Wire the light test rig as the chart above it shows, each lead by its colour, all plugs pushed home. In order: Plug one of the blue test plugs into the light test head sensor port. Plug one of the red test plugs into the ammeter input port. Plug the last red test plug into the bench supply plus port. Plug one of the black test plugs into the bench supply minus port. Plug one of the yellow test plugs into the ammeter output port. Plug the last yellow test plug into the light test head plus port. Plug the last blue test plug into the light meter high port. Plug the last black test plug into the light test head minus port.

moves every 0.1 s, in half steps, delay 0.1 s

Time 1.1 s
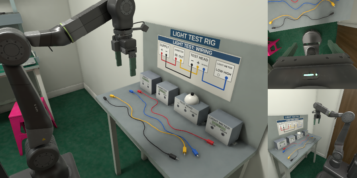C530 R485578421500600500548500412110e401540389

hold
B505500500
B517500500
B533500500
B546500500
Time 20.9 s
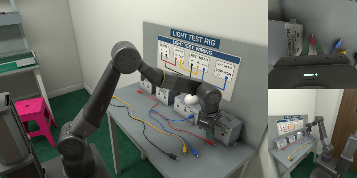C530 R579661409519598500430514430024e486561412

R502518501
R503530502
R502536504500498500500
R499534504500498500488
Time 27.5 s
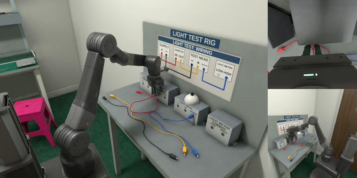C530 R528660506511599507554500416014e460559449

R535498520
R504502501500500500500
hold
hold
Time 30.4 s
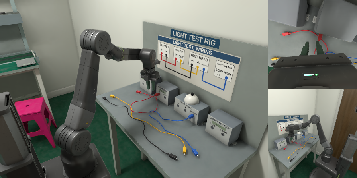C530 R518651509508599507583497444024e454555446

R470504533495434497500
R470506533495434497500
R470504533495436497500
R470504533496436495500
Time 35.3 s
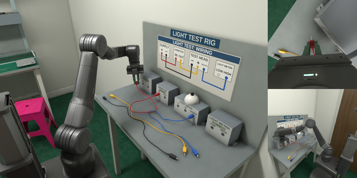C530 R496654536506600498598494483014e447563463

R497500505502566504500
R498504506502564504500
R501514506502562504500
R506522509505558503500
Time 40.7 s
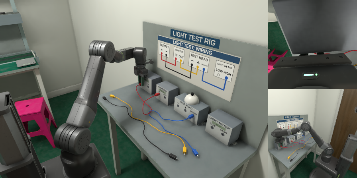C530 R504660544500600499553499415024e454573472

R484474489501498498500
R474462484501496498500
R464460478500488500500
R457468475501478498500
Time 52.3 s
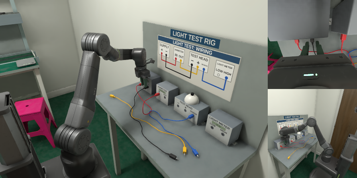C530 R508654529512599507556500417024e451560458

R452484488500460500500
R447496492500446500500
R441502493500440500500
R437502493500436500500
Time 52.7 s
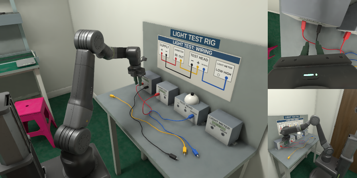C530 R496652527509599512583499445024e444555451

R437504493499434502500
R437504493499434502500
R437504493500434500500
R437502493502434501500
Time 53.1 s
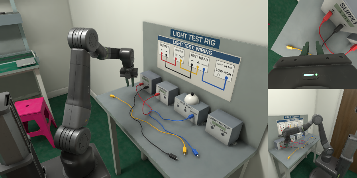C530 R484653526503599513599499486024e440553448

R438502491499434502500
R439504494500432500500
R437504493500434500500
R438504491500434500500
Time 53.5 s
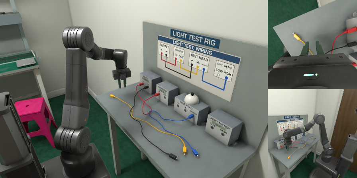C530 R470654525496599513593499536024e436551446

R440508492499436502500
R443512494499440502500
R453518494500450500500
R466522493500462500500
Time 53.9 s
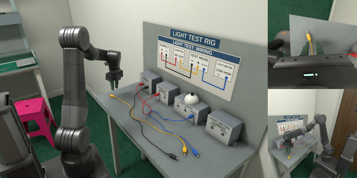C530 R457656524490599509567500575024e432550445

R479520495500476500500
R491516499502490501500
R497510498
R500504497500500500500
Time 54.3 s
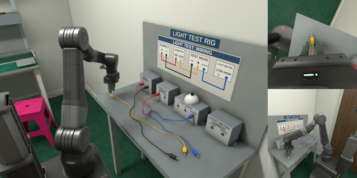C530 R453661524489599508554500584024e431551447

hold
R501500498
hold
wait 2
R500502497
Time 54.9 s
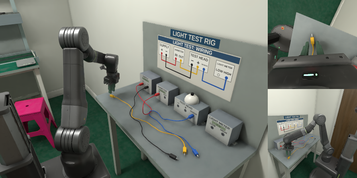C530 R453661524489599508554500584024e431551448

R500508497
R498520499
R498530499
R500536497
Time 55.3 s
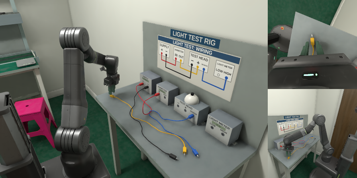C530 R453665524489599508554500584024e431552449

R501532498500500500476
R501522498
R500512497
R500504497
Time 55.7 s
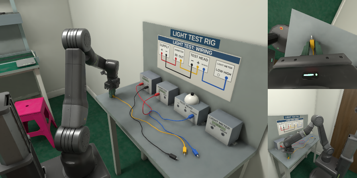C530 R453671524489599507554500584015e432554453

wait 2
R500496497
R500488497
R502464497500502500500
R509438494500506500500
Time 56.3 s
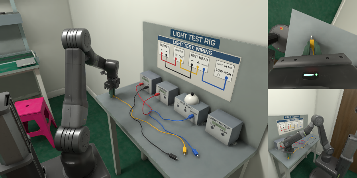C530 R453669524489599507555500584014e432553451

R524416487500518500500
R538404480500530500500
R557410471500544500500
R571424464500554500500
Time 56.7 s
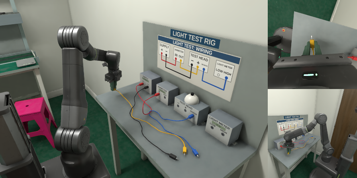C530 R459651521490599509568500573014e432547439

R579450460500560500500
R582474460500564500500
R583490458500566500500
R583496458500566500500
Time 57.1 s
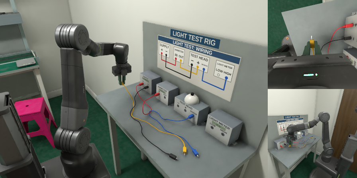C530 R475642513494599513592500540014e435546433

R583498458498564499500
R583500458500564497500
R583500458501564498500
R583500458500564500500
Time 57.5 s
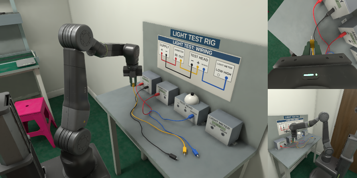C530 R493641505501599514600500491014e439546431

R583506458498566499500
R582518460498566499500
R582542462500562500500
R583562468501558498500
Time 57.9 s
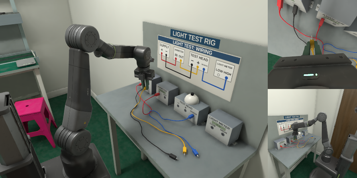C530 R512643496507599511583500444014e446547432

R574570478501548498500
R560566488500534500500
R539544496498520499500
R522520503500508497500
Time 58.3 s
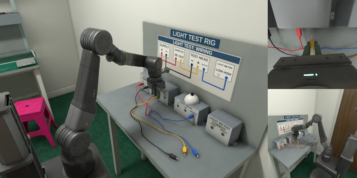C530 R529659491510599507556500417014e459554440

R510506502501502498500
R504500501
R502498501
hold
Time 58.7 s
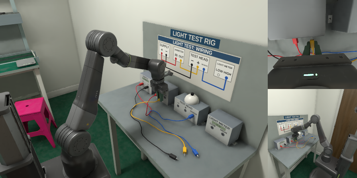C530 R532661491511599507554500416014e460555441

hold
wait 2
R500498500
R503498502500502500500
R507498505
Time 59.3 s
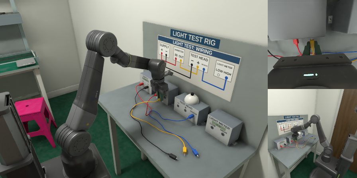C530 R532661492511599507554500416014e460555441

R509498504
R509498504
R508498506501500498500
R511498508502500497500
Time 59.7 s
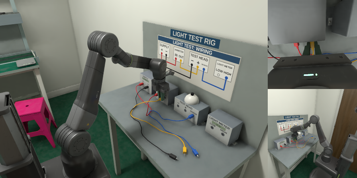C530 R534661493511599507553500415014e462556443

R514498508503500495500
R518498510
R518498510503500495500
R521498512505500493500
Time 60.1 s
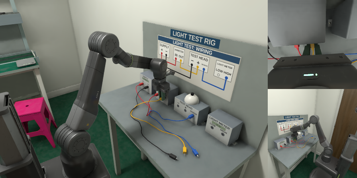C530 R535661494511599507553500415014e463557443

R524498514506500492500
R527498517
R531498519506500492500
R534498521
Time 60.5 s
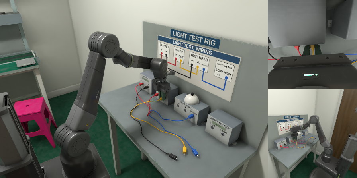C530 R536661494512599507553500415014e464558444

R534498521
R503502502500500500500
hold
hold
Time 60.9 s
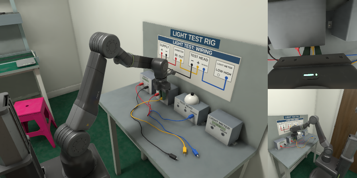C530 R536661494511599507553500415014e464558444

hold
R506502502
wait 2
R504502501
R501502498
R497502498
hold
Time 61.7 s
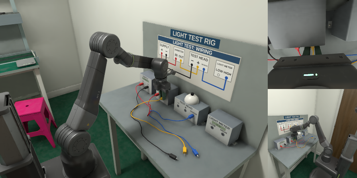C530 R536661494511599507553500415014e464558444

R495502497
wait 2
R498502496499500502510
R498500496
R500500497
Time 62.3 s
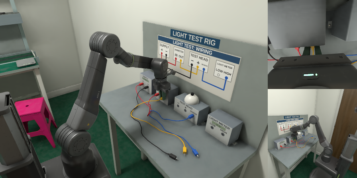C530 R536661494511599507553500415014e463557444

R498498499
hold
R498496499
R498490496
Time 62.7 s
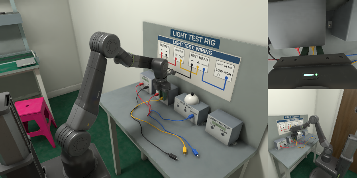C530 R536661494511599507553500415024e463557444

R493484493
R485472487501502498500
R478460480501504498500
R481460467500514500500
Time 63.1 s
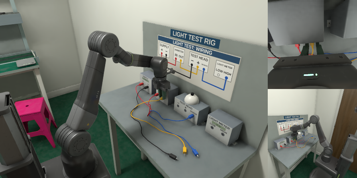C530 R534657493511599507552500415024e461556442

R490470452499526502500
R503486433500542500500
R510496419500556500500
R513502412500564500500
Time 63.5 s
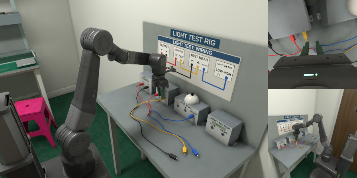C530 R532651483512599505535500406024e457551435

R516502407498566499500
R516504404498566499500
R515504405500568500500
R515502405500568500500
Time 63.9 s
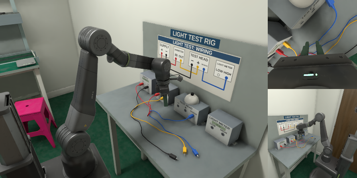C530 R536652460513599497479500402024e457549426

R516502407498568499500
R516504407498568499500
R515504405498568499500
R515502405498568499500
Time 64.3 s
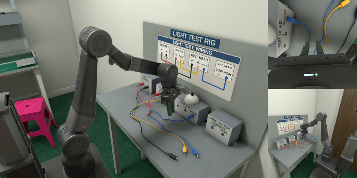C530 R540653442510599492438500422024e458548422

R515502408498566499500
R515504408500566500500
R515504405500568500500
R515506408498566499500
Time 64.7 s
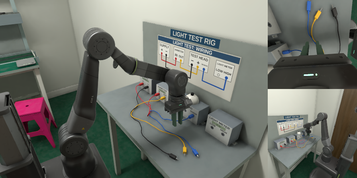C530 R543654422505599487407500463024e463549416

R515510413497562500500
R512516428498554499500
R507522444498542499500
R502522465500524500500
